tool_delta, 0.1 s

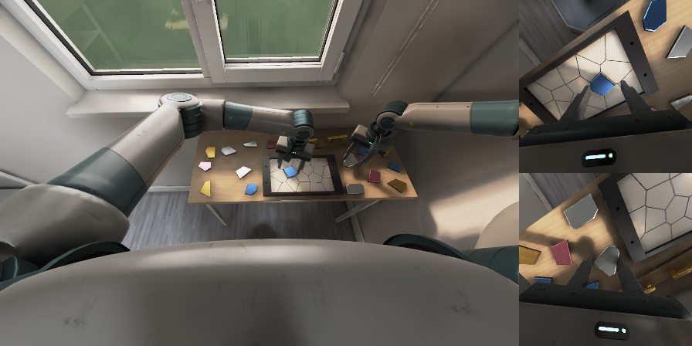R 409 648 406, 0 100 1, -81 0 58, 54. L 126 652 369, 0 100 0, -94 0 35, 72. Base. Camera 699, 0 88 47, 100 0 0

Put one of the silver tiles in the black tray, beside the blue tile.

R540541487500500468490 L499552493500500474500 B500500500
